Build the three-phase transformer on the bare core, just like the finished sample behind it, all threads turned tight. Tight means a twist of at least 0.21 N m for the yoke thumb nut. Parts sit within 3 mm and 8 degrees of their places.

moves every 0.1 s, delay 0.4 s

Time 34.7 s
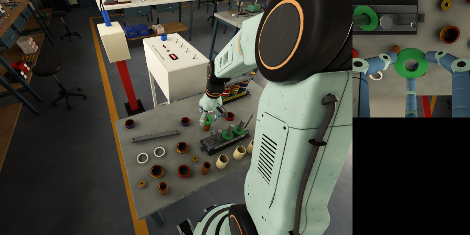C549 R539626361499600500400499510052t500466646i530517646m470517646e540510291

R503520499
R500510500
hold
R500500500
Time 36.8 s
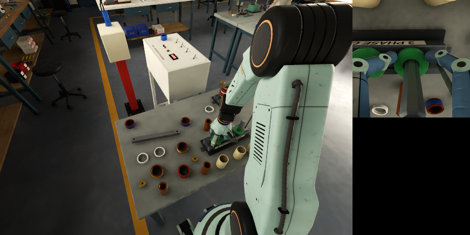C549 R551659354500600500401500510052t500466646i530517646m470517646e544521312

R500493500t500499500i501501500m499501500
R498485499t500497500i503502500m497502500
R489481492t500495500i504502500m496502500
R477481485t500494500i505503500m495503500
R467487478
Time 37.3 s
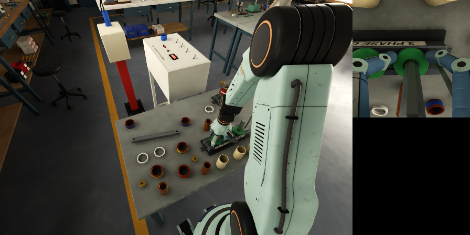C549 R551658354500600500401500510053t500465646i530517646m470517646e544521311

R461493474t500498500i502502500
R459496473
R457496472
R457496471499500500500
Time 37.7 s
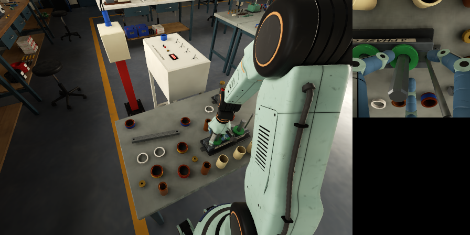C549 R544650350500600501401500510064t500460646i534519646m466520646e540515302

R458496472
R458496472
R458496472
R457496472
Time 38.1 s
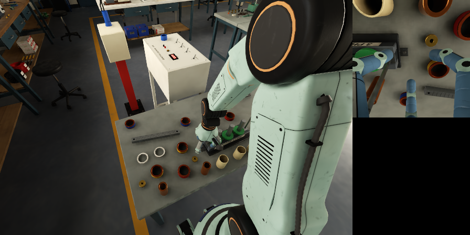C549 R526649338500600501401500510067t500458646i536521646m464521646e533511293

R457497471
R456496471
R458496472
R460497473
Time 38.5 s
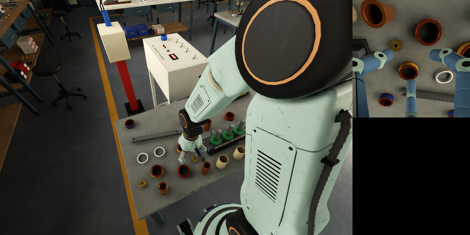C549 R508647325501600501401501510067t500458646i536521646m464521646e528509287

R464497476
R473498482
R483499489499499500500
R492500495
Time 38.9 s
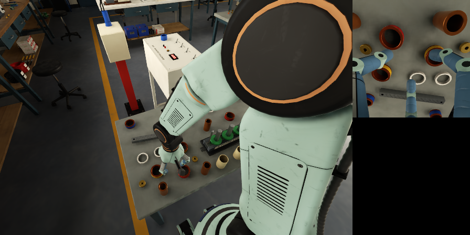C549 R491645314501600501401500510067t500458646i536521646m464521646e524509283

R497500499
R500500500500500501500
hold
hold
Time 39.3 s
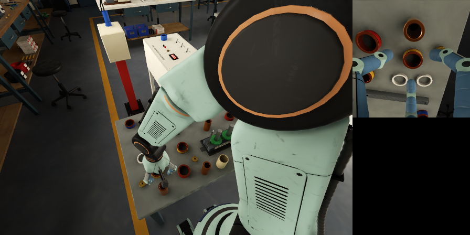C549 R479644306501600500400501509067t500458646i536521646m464521646e519510281

B498500500
B490500500
B478501500
B468501499
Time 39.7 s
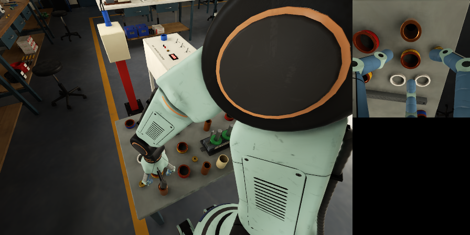C549 R479644306500600500400500510067t500458646i536521646m464521646e519510281

B469501499
B482501500
hold
hold
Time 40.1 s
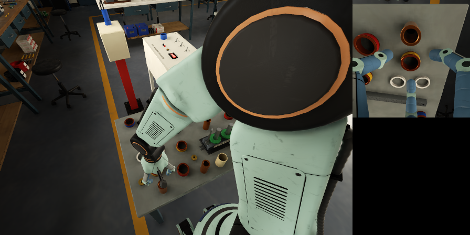C549 R479645306500600500400500509067t500458646i536521646m464521646e520510278

hold
hold
hold
hold
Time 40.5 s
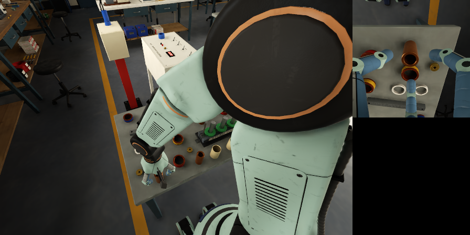C549 R479644306500600500400500509067t500458646i536521646m464521646e519510281

hold
hold
hold
R501508500t500507500i496498500m507496500
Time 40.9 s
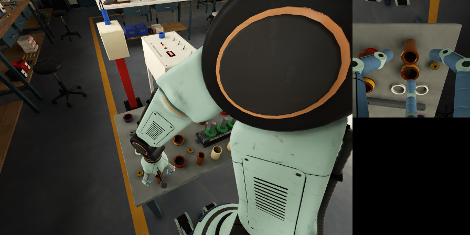C549 R479644306500600500400500509067t500458646i536521646m464521646e519510282

R502518501t500510500m508495500
R502528501t500506500i496498500m504498500
R501533501t500504500i496497500m504498500
R500528500i496497500
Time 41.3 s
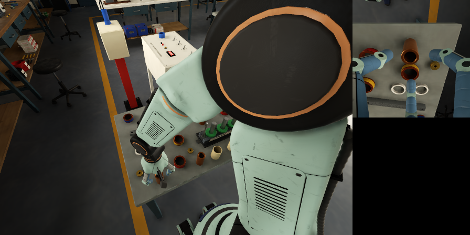C549 R479645306500600500400500509067t500459646i536521646m464521646e518510282

R500519500
R501509500t500501500m502499500
Rt500506499i493496498m507496498
Rt500502500i497498500m503498500
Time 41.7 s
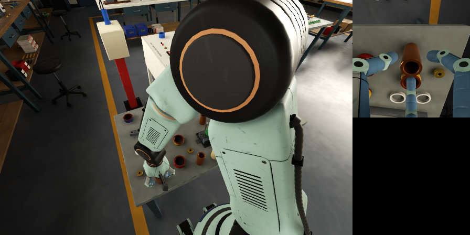C549 R479657306500600500400500509053t500467646i531518646m471517646e509516289

Rt500507498i491495497m509495497
Rt500503501i497499501m502499501
Rt500509501i492495501m508495501
Rt500508502i504502502m496502502
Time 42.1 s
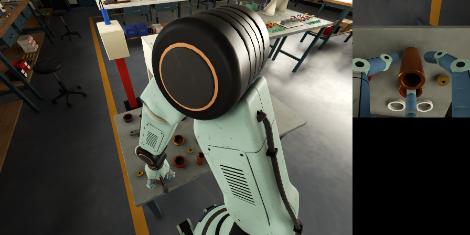C549 R479660307500600500400500509043t500470646i526515646m475514645e508518291

Rt500499500i500500499m500500499
Rt500502497i493496496m507496496
Rt500506495i486492493m514492493
R500499500t500509495i485492493m515492493
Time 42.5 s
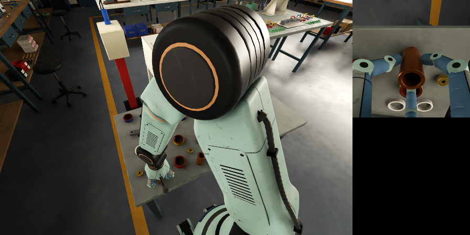C549 R479660306500600500400500509033t500476647i521512647m479512647e508518291

R500492500i486493494
R501482500
R503469503m513493494
R506460506
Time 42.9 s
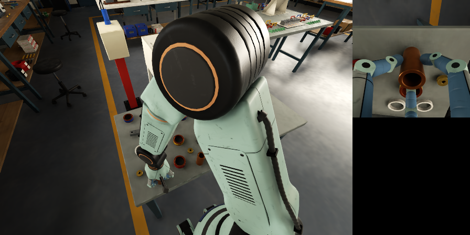C549 R480660306500600500400500509031t500477645i521511645m479511645e508518291

R513457512
R520458518
R527464525
R531472529
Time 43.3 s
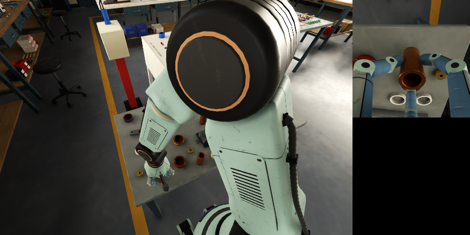C549 R481651307500600500400500509031t500477645i521511645m479511645e518511284

R534480532
R537484534
R537485534
R538485535
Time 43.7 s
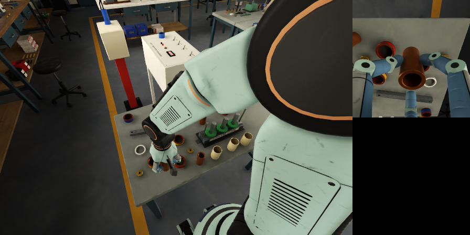C549 R490634316499600500400499509031t500477645i521511645m479511645e531506276

R537486534
R537486534
R538485534
R538485534500500500500
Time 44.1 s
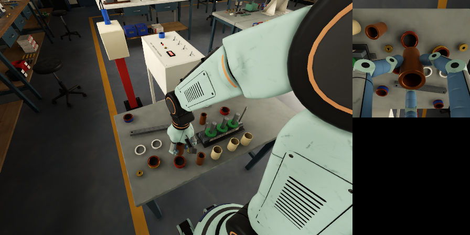C549 R506627330499600500400500509031t500477645i521511645m479511645e536505275

R537486534
R537487535
R537489534t500507497m514494494
R536494532501500499500
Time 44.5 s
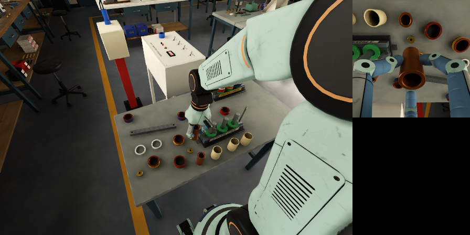C549 R522620344499600500400499509031t500477645i521511645m479511645e538506279

R529508526
R520522518
R511524510
R504518504
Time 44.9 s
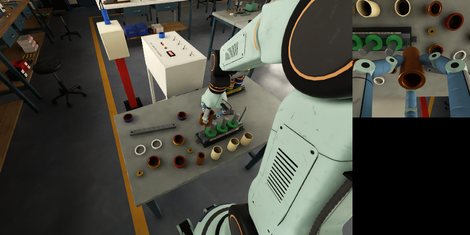C549 R538615359499600499400499509031t500477645i521511645m479511645e540508287

R501509500
hold
hold
hold
